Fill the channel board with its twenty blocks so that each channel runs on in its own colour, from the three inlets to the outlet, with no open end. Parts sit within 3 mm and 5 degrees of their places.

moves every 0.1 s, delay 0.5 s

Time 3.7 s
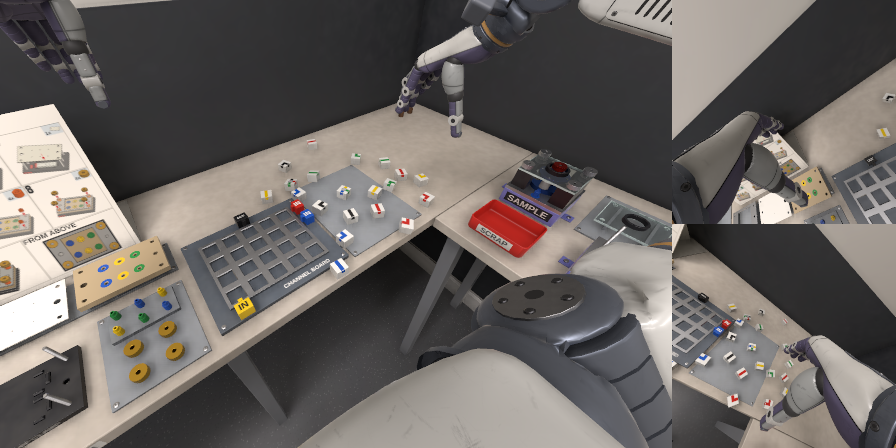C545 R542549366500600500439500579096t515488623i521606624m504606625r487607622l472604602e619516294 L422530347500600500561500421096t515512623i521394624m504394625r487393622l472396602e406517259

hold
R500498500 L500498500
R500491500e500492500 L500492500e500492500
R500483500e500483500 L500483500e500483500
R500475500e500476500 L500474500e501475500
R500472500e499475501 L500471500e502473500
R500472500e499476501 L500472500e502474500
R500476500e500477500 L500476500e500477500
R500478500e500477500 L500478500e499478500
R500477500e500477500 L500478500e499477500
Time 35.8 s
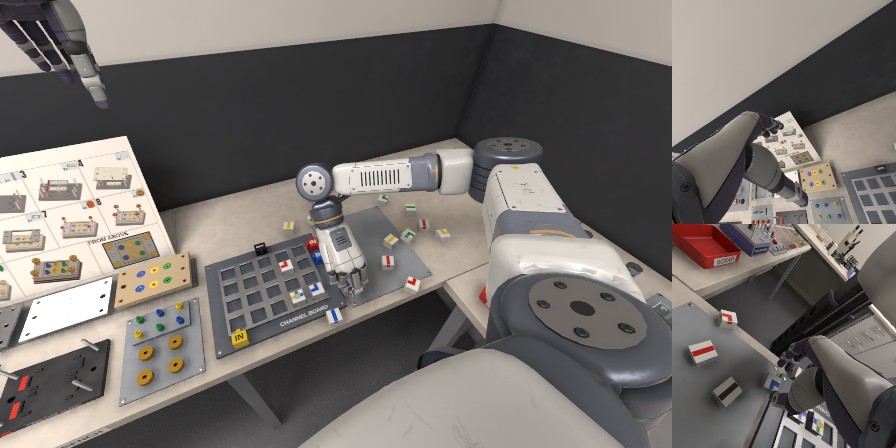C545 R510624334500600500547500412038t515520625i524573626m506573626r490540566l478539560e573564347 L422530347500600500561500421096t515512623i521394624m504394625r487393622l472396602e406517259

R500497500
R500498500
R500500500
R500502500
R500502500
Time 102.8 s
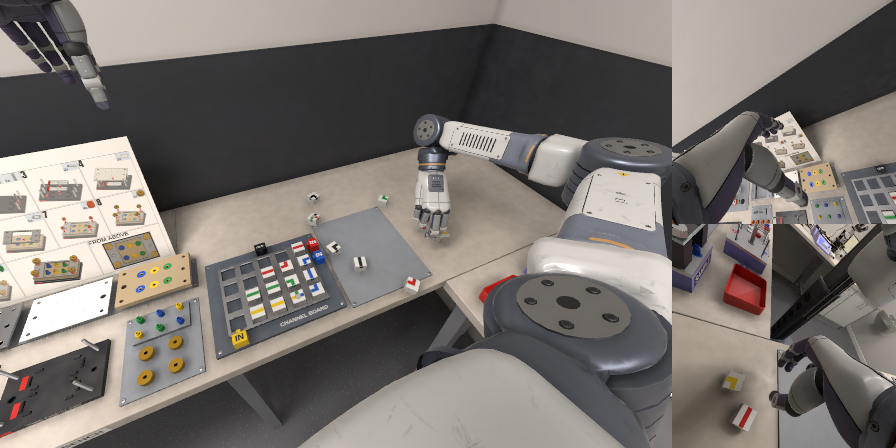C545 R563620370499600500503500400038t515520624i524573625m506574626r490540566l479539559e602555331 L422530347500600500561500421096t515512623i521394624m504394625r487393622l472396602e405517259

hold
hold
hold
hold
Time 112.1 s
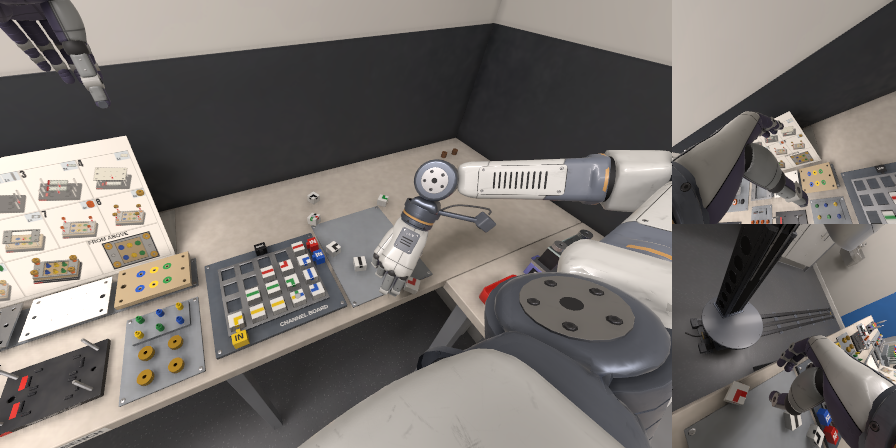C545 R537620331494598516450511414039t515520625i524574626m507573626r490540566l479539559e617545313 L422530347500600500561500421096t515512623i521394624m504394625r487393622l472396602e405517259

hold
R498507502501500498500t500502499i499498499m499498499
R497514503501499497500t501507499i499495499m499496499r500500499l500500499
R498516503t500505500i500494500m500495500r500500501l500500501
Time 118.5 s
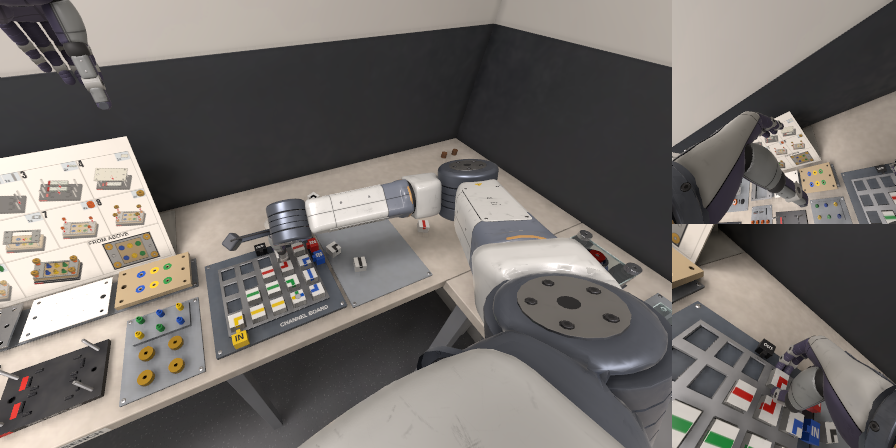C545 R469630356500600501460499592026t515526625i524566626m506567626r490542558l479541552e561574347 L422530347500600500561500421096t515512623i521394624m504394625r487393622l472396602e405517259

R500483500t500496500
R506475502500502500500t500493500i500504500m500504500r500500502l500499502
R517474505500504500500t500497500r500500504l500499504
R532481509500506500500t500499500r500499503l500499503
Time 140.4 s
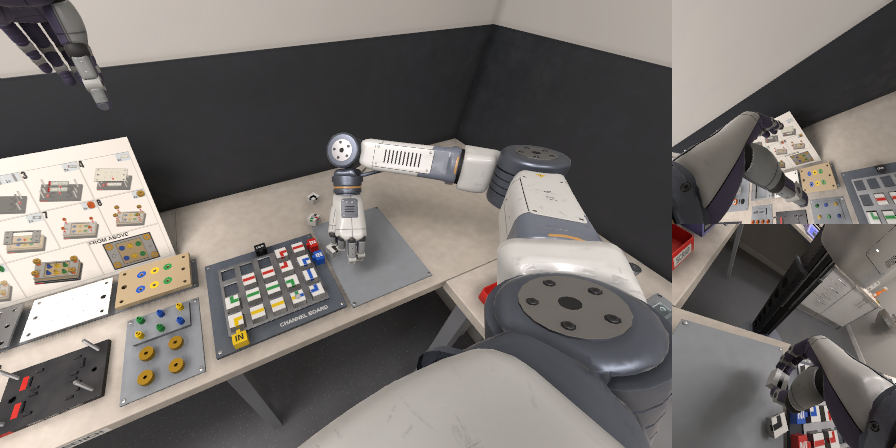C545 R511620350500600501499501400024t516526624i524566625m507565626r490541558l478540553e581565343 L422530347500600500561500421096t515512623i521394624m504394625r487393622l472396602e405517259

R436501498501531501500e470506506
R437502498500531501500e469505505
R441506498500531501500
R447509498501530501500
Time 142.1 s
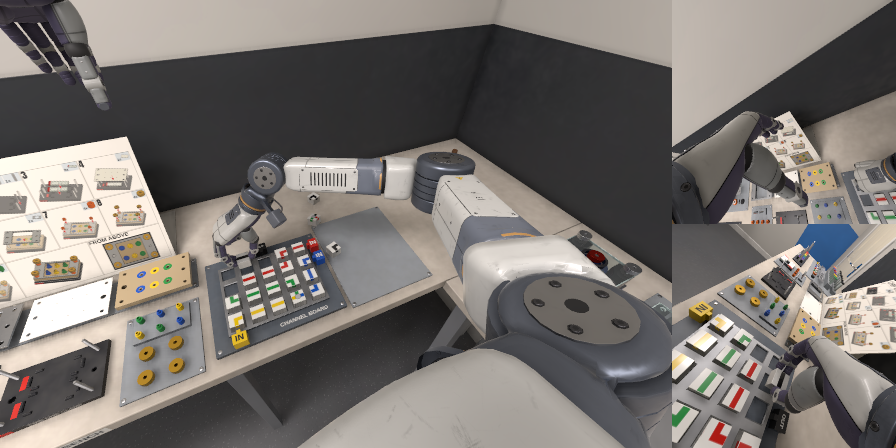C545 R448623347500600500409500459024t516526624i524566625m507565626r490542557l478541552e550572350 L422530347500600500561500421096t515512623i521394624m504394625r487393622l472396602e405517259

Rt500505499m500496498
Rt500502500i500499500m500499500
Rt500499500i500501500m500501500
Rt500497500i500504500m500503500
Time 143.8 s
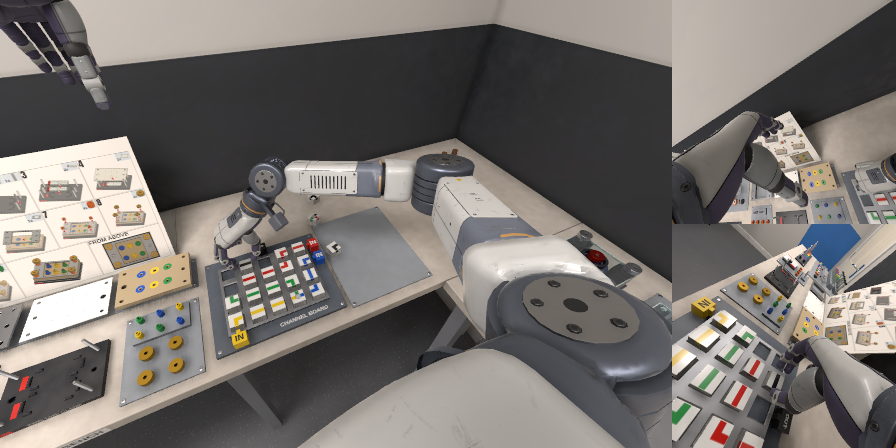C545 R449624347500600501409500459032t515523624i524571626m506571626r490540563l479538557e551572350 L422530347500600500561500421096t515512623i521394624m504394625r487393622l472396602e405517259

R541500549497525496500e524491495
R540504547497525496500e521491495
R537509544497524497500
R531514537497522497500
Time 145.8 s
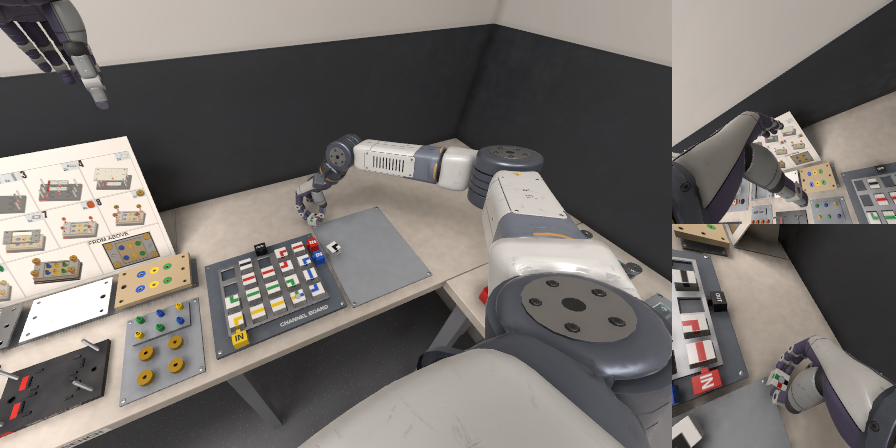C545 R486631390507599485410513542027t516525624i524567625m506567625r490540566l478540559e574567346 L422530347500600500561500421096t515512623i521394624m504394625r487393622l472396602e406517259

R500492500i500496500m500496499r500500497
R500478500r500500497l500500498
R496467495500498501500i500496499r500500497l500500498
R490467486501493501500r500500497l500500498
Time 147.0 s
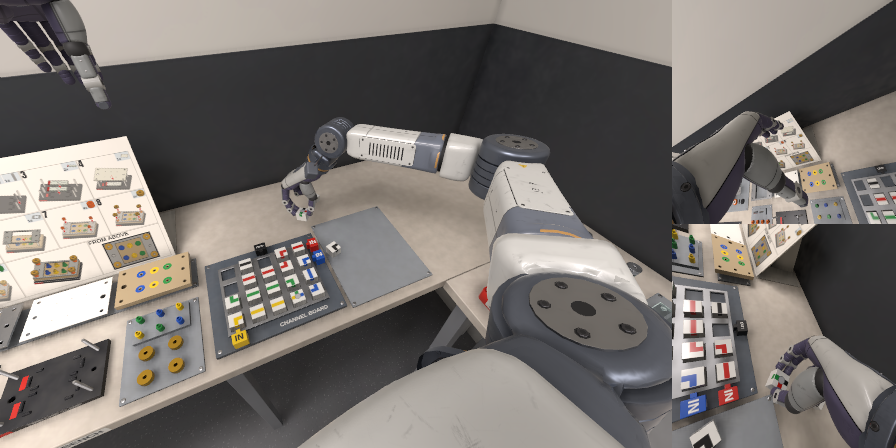C545 R479618379508599489404510527024t515526624i524565625m506565625r490540559l479541553e574562347 L422530347500600500561500421096t515512623i521394624m504394625r487393622l472396602e405517259

R466500455501483503500e473503505
R466501455502482503500
R468504457501482503500
R471508461501483503500
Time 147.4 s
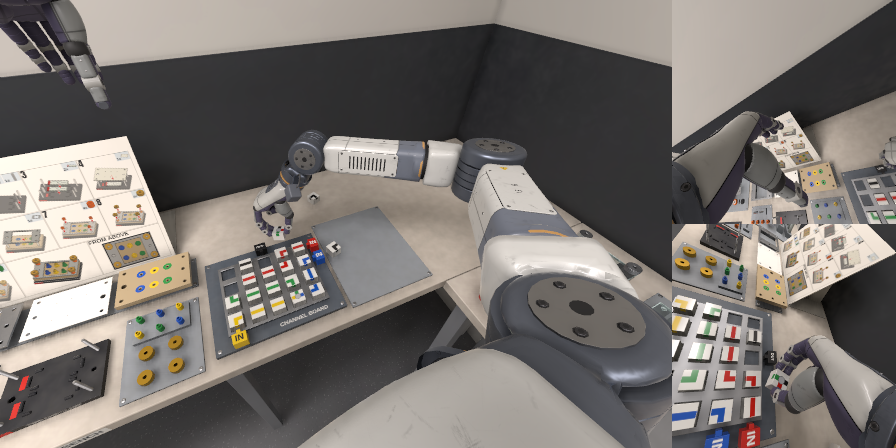C545 R465619362507600494400507504024t515526624i524565625m506565625r490541558l478541553e567565348 L422530347500600500561500421096t515512623i521394624m504394625r487393622l472396602e405517259

R476510468501484503500
R482511475501486503500
R489508485500491502500
R495505493500496501500
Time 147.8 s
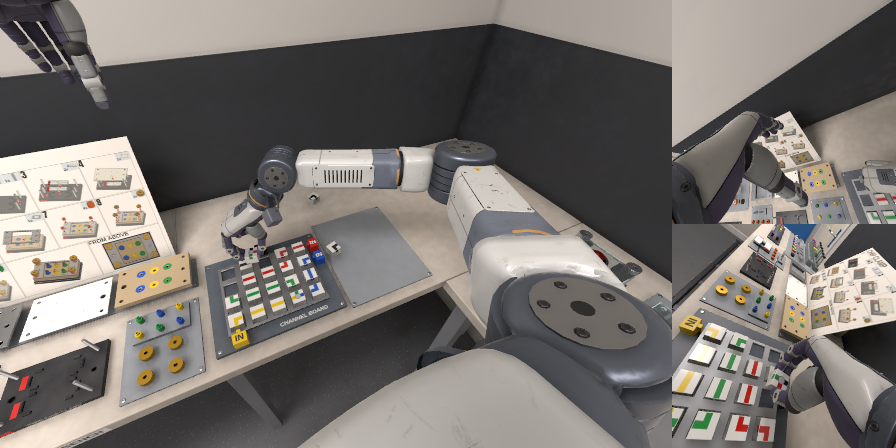C545 R452619345504600498402503480024t515526624i524565625m506565625r490541557l478541552e557567350 L422530347500600500561500421096t515512623i521394624m504394625r487393622l472396602e405517259

hold
hold
hold
R499507500
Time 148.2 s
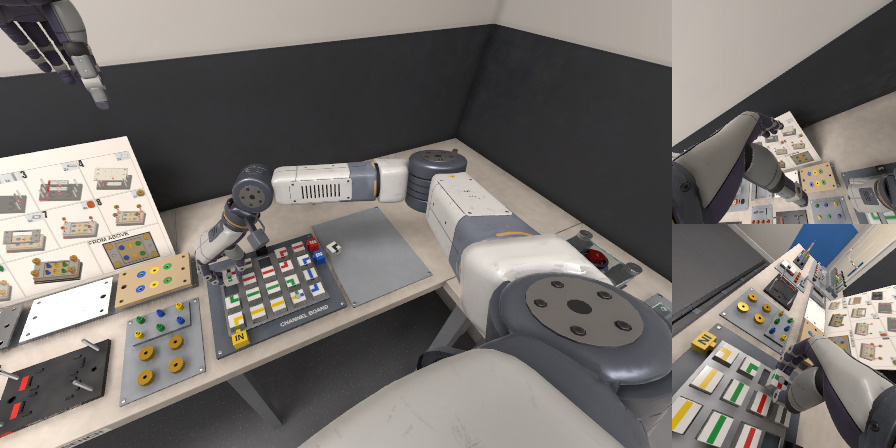C545 R444623333501600500408501461024t515526624i524565625m506565625r490541557l478541552e547571350 L422530347500600500561500421096t515512623i521394624m504394625r487393622l472396602e406517259

R499514499
R499517499
R500513500
R500509500
Rt501506499i500498500m500497499r500501500
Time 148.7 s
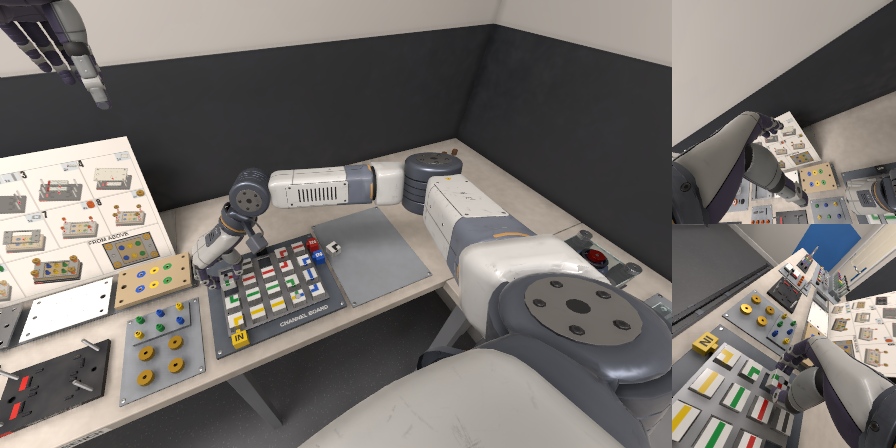C545 R443623332500600500409500459024t515526624i524565625m506565625r490541557l478541552e545572350 L422530347500600500561500421096t515512623i521394624m504394625r487393622l472396602e405517259

R500501500t500502500i500499500m500499500r500501500
Rt500499500i500501500m500501500r500499500
Rt500498500i500503500m500503500r500499500
hold
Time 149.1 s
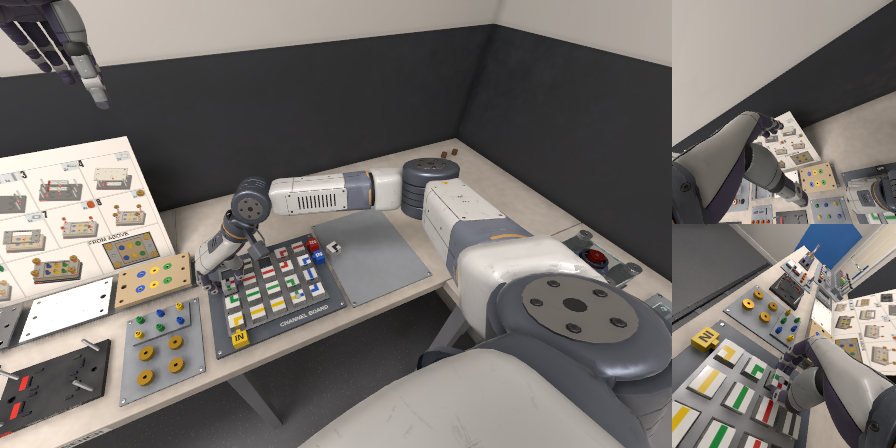C545 R443629332500600500409500459024t515526624i524565625m506565625r490541557l478541552e545575349 L422530347500600500561500421096t515512623i521394624m504394625r487393622l472396602e406517259

hold
Rt500499500
Rt500498500
R500493500
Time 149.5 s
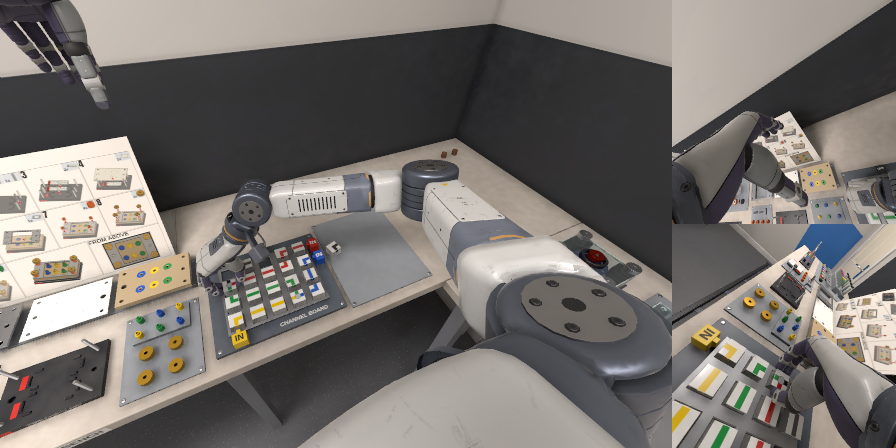C545 R443630332500600500409500459026t515525624i524566625m506565626r490542558l478541552e545575349 L422530347500600500561500421096t515512623i521394624m504394625r487393622l472396602e405517259

R500482500e500489503
R506474503500504500500t500495500i500505500m500506500r500500502l500499502e508485504
R517475508500513500500t500498500l500498503e522482504
R531482515500521500500m500504500r500499506l500499502e539486501
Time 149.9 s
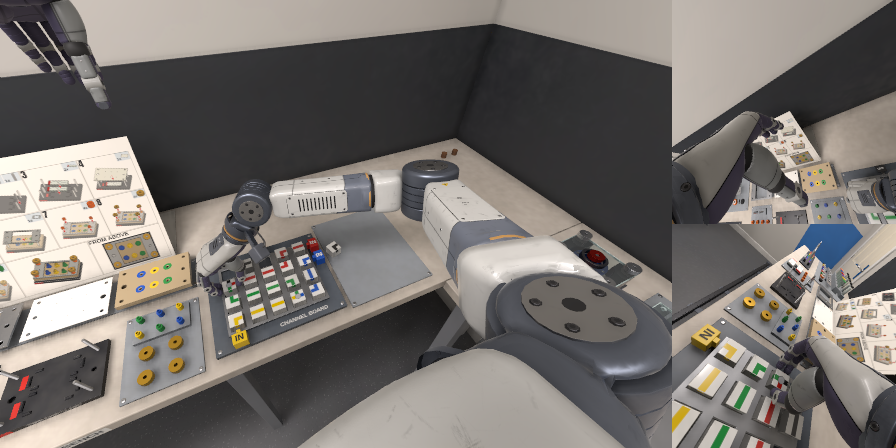C545 R443630332500600500409500459029t516524624i524568625m506568626r490541558l478541552e545575349 L422530347500600500561500421096t515512623i521394624m504394625r487393622l472396602e405517259

R543491521500527500500l501498503
R551497525500529500500r500500504l501499503
R554500527500530500500r500500502l501499503
R554500527500530500500r500500502
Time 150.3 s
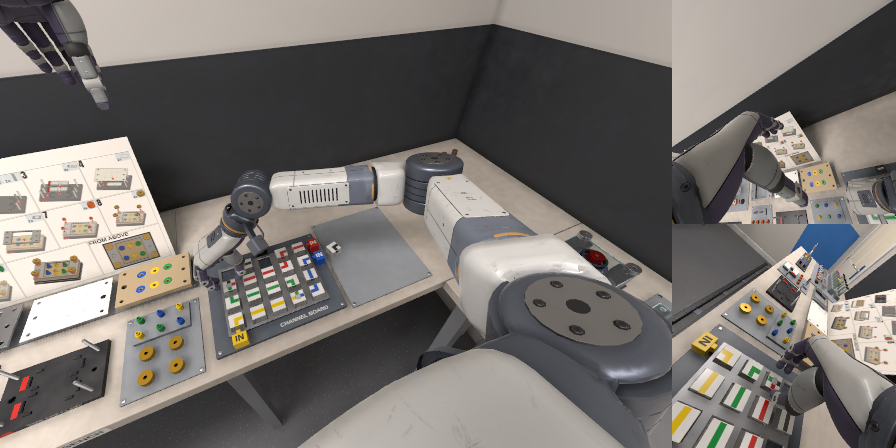C545 R444623333500600500407500463035t515521624i524571625m506571626r490541559l478541554e546572350 L422530347500600500561500421096t515512623i521394624m504394625r487393622l472396602e406517259

R553500527500530500500l500500502
R554501526500530500500
R554501527500529500500
R552505526500530500500
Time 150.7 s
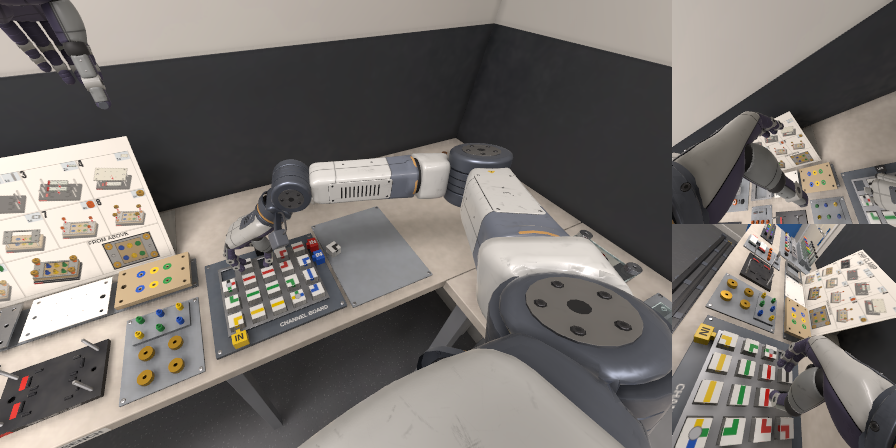C545 R460619341500600500400500497038t515520624i524573625m506573626r490540564l479539557e563567349 L422530347500600500561500421096t515512623i521394624m504394625r487393622l472396602e405517259

R547510524500530499500
R539513519500527499500
R529514515500523500500
R518512509500516500500
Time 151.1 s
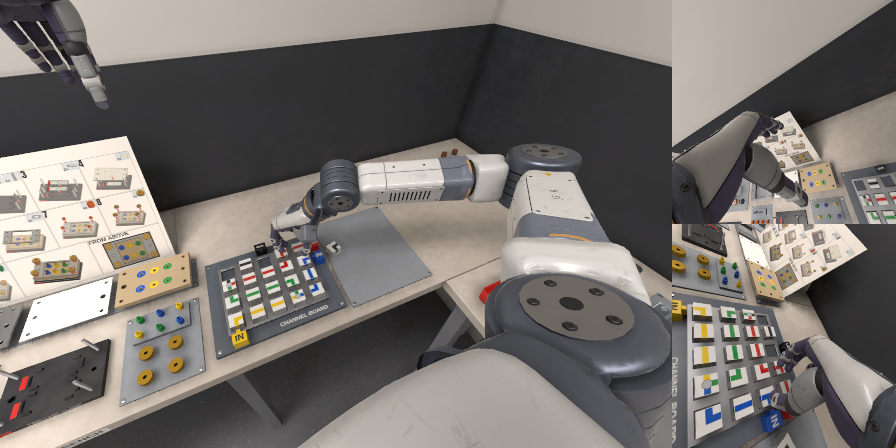C545 R481619351500600500407499536038t515520624i524573625m506573626r490540566l478539559e584564342 L422530347500600500561500421096t515512623i521394624m504394625r487393622l472396602e405517259

R508507504
hold
R500500500500500500500
hold
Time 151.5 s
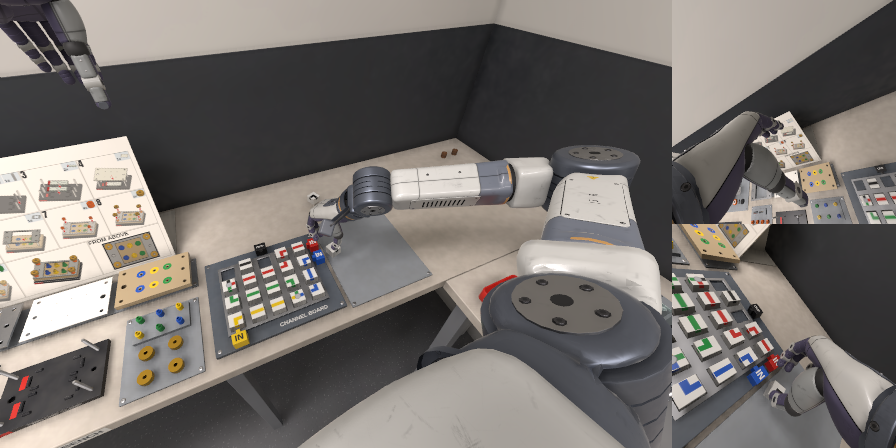C545 R498623360500600500426500568038t515520624i524573625m506573626r490540566l478539560e597560334 L422530347500600500561500421096t515512623i521394624m504394625r487393622l472396602e405517259

R500501500m500499500
R499508499t500504500i499497500m500497499r500500499l500500499
R498514499i499495500m500495500r500500501l501500500
R498515500t500504500i500495500m500495500
R499512501t500503500i500495500m500495500r500500501
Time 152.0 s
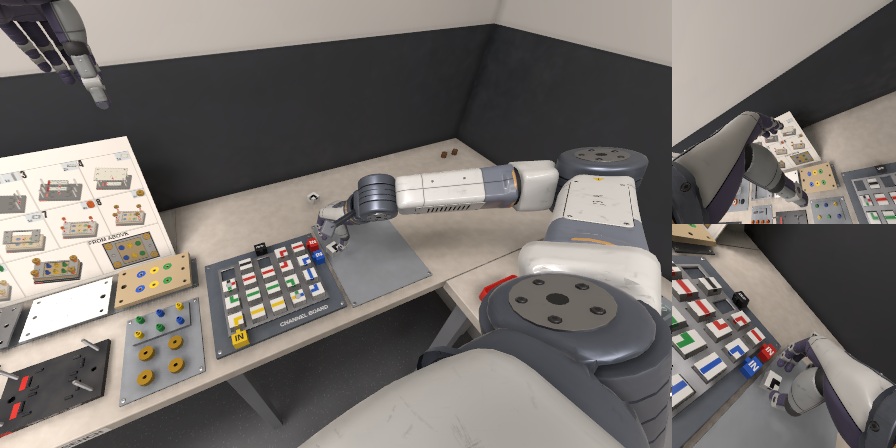C545 R501625362500600500434500575038t515520624i524573625m506573626r490540566l478539560e599560333 L422530347500600500561500421096t515512623i521394624m504394625r487393622l472396602e406517259

R500507500t499503500i500495500m500495500
Rt499503500i500495500m500495500
Rt500501500i500499500m500499500
R500501500t501506499i500498499m500499499r500500498l500501499
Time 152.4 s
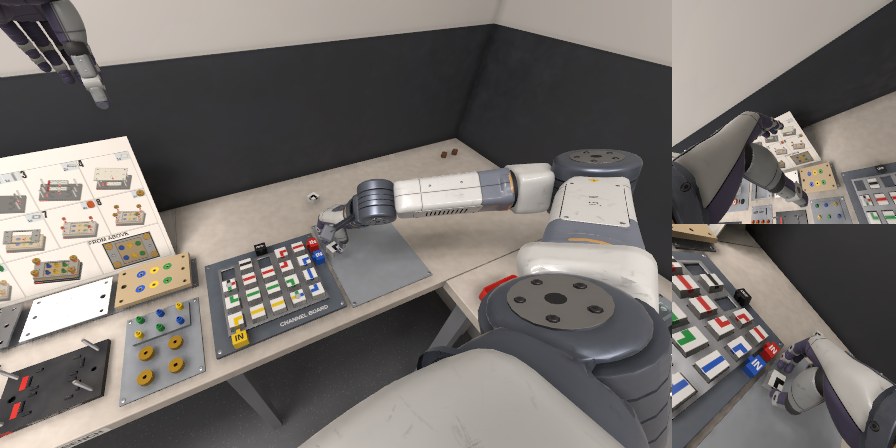C545 R501629362500600500434500575031t516524624i523570625m506570625r490540566l479539559e598561333 L422530347500600500561500421096t515512623i521394624m504394625r487393622l472396602e405517259

Rt501508498m500498498r500500497l500500497
Rt501509498i499496499m500496498r500500497
Rr500500497l501500497
R500492500t501507499r500500497
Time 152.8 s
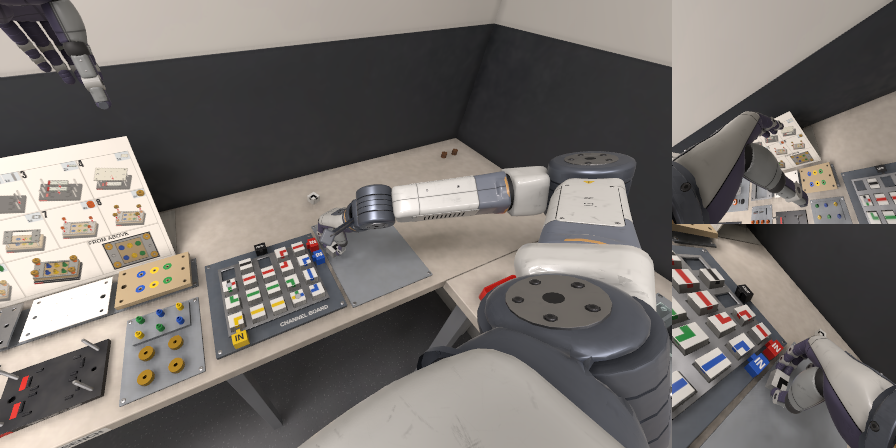C545 R501631362500600500434500575025t515525624i524565626m507565626r490540567l479539560e598562333 L422530347500600500561500421096t515512623i521394624m504394625r487393622l472396602e405517259

R500479500m499496499r500500497l501501498
R494468499500501500500r500500497l500500498e497490503
R483468495500503500500
R467476490500505500500i500496499r500501498l500501498
R453488486500507500500
R445497484500507499500
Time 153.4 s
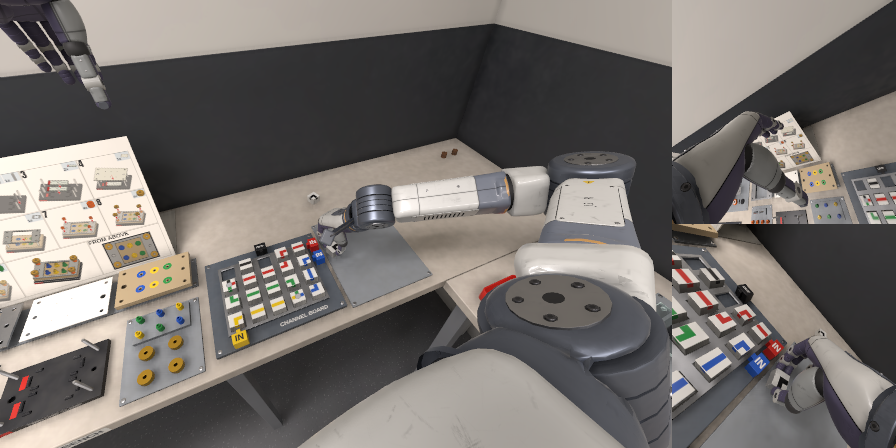C545 R501630362500600500434500575024t515526624i523565625m507565625r490540562l479539556e598562333 L422530347500600500561500421096t515512623i521394624m504394625r487393622l472396602e405517259

R442500484500507500500r500501499l500501499
R443500483500507500500e434521521
R442499482500507500500e432517517
R443500482500507500500r499501499e431513512
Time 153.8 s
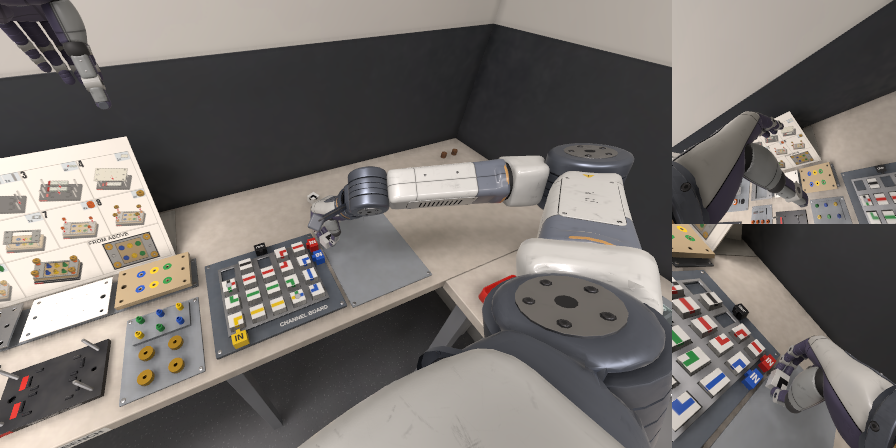C545 R495619360500600500437500577024t515526624i523565625m506565625r490540559l479540553e594560337 L422530347500600500561500421096t515512623i521394624m504394625r487393622l472396602e405517259

R442501483500507500500
R446504484500507500500
R449507485500507500500
R459510488501506500500
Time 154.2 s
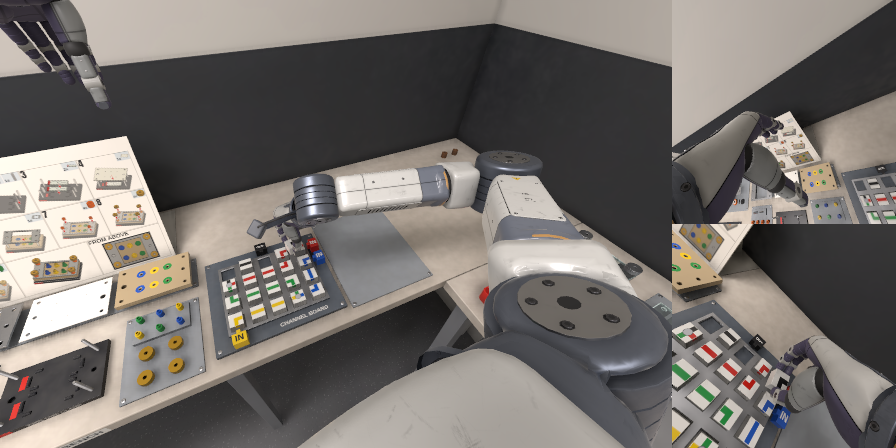C545 R474619353500600500444500583024t515526624i524565625m506565625r490541558l479541552e571570346 L422530347500600500561500421096t515512623i521394624m504394625r487393622l472396602e406517259

R469511490501505500500
R481509494501504500500
hold
hold
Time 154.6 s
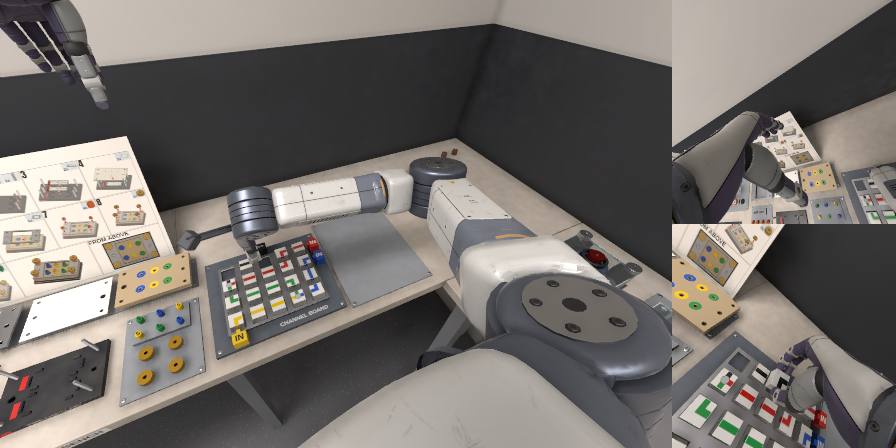C545 R452619347500600499452501588024t515526624i524565625m506565625r490542557l479541552e545575349 L422530347500600500561500421096t515512623i521394624m504394625r487393622l472396602e406517259

R501500500500500501500
hold
R500501500
R499508500500499500500e500499500
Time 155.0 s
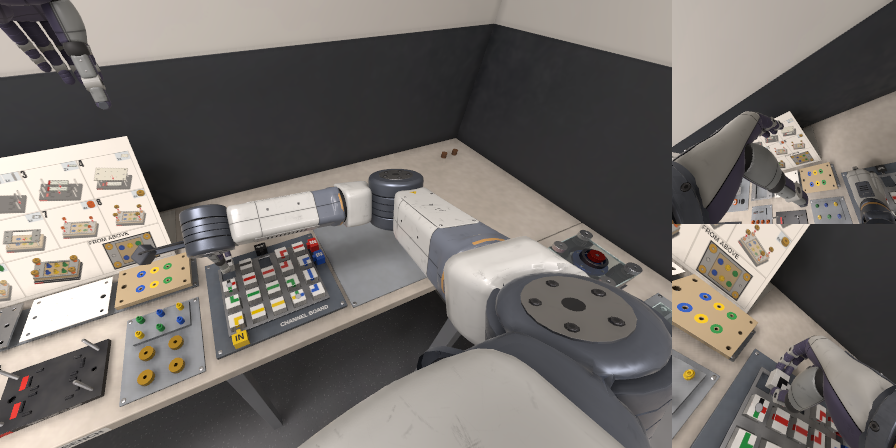C545 R439623343501600500459500591024t515526624i524565625m506565625r490542557l478541552e529579346 L422530347500600500561500421096t515512623i521394624m504394625r487393622l472396602e406517259

R499515500500498499500
R499516500
R500513500
R500508500
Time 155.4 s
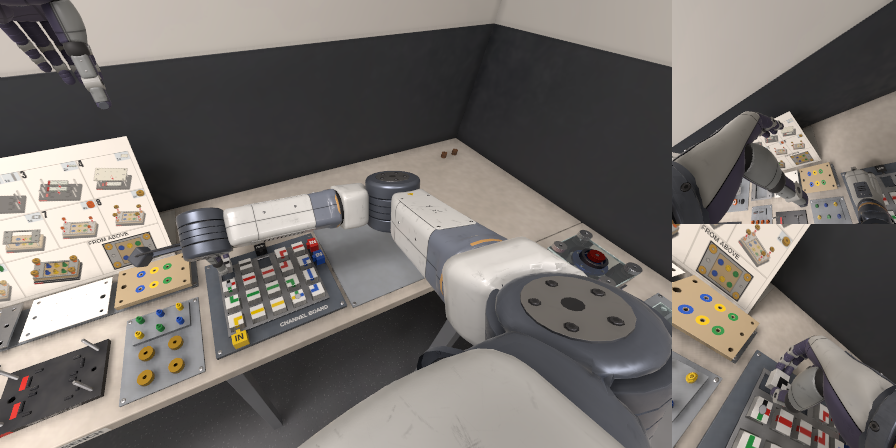C545 R439623343500600500459500591024t515526624i524565625m506565625r490542557l478541552e528579346 L422530347500600500561500421096t515512623i521394624m504394625r487393622l472396602e405517259

R500504500t500506499i499497500m500498500
Rt500502500i500499500m500499500
R500499500t500499500i500501500m500501500
Rt500497500i500503500m500503500
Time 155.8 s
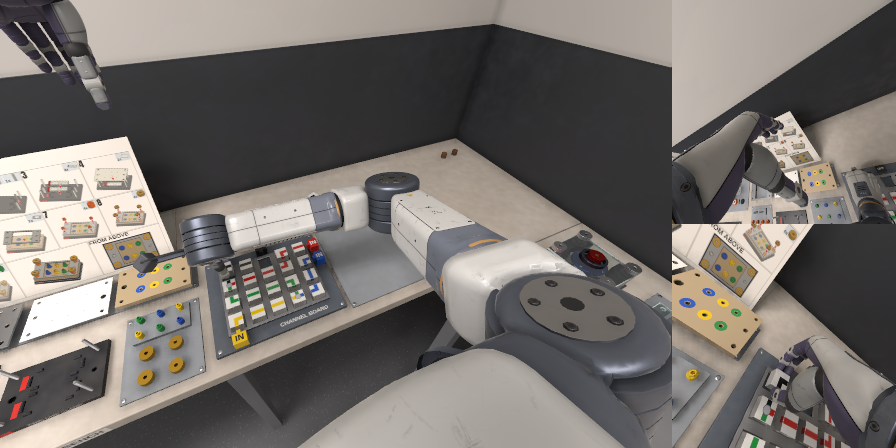C545 R438628343501600500458500591024t515526624i524565625m506565625r490542557l478541552e529580345 L422530347500600500561500421096t515512623i521394624m504394625r487393622l472396602e405517259

Rt500497500
hold
hold
Rt500498500
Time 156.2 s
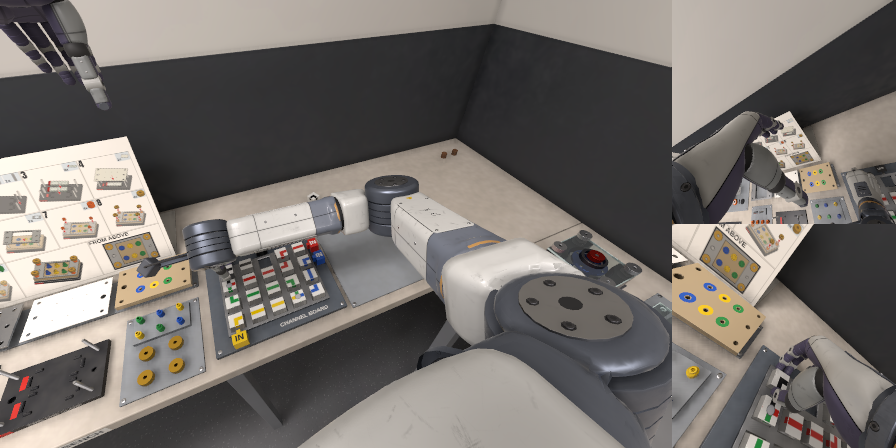C545 R438630343501600500458500591025t515526625i523565626m506566626r490542557l478541552e529581345 L422530347500600500561500421096t515512623i521394624m504394625r487393622l472396602e405517259

R500494500t500497500
R500483500
R504475505500499500500t500495500i500505500m500504500r500500502l500499502
R510474514500497500500t500498500m500505500l501498503
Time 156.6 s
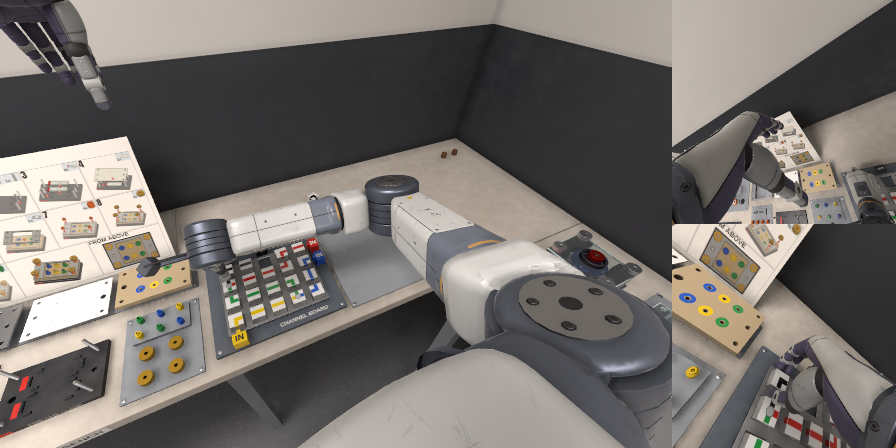C545 R438630343501600500458500591030t515524624i524568626m506568626r490542557l478541552e529581345 L422530347500600500561500421096t515512623i521394624m504394625r487393622l472396602e405517259

R518481527500495500500r500498506l500498505
R525490538500493500500r500499505e538486509
R531497546500493500500r500500503l500500504e545488507
R533500549500493500500r500500502l501500502e546487505
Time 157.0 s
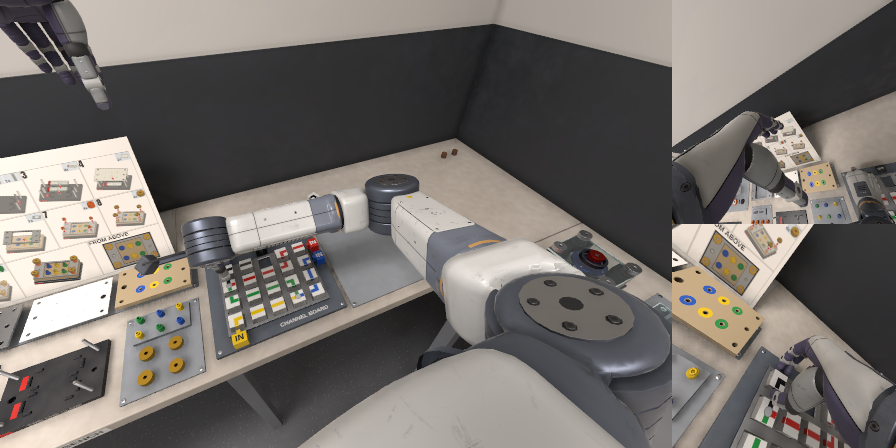C545 R438627343501600500458500591032t515522624i523568626m506568626r490542557l478541552e529580345 L422530347500600500561500421096t515512623i521394624m504394625r487393622l472396602e405517259

R532500548500493500500r500500502l501500502
R532500548500492500500
R532500548500493500500
R532500548500493501500r500499501
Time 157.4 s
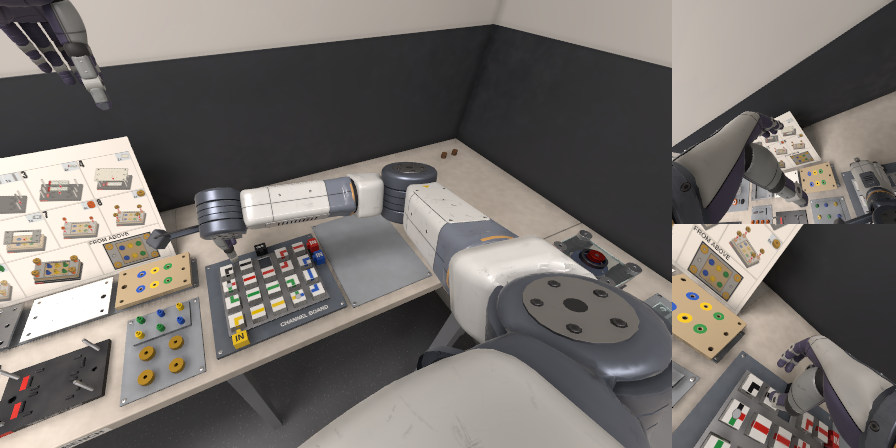C545 R444619351501600501453500588039t515520624i524573626m506573626r490540563l478539557e537575348 L422530347500600500561500421096t515512623i521394624m504394625r487393622l472396602e405517259

R532500548500493501500
R532501547500493500500
R532501548500493500500e519491497
R532501548500493500500
